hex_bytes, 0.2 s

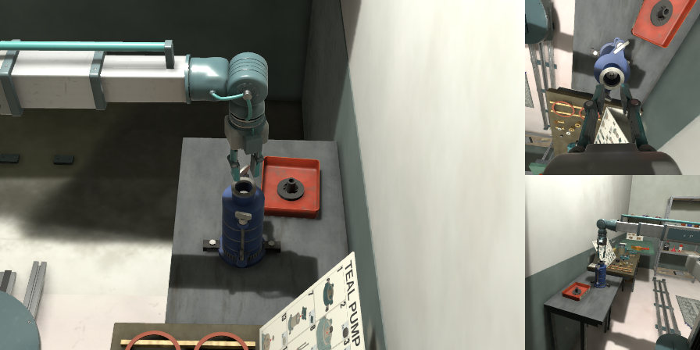R 8 1039 971, 0 100 0, 95 0 32, 26. Base. Camera 1252, 3 73 68, 100 -4 0

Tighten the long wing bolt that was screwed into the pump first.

7197918637FD8063C7BAA800800800
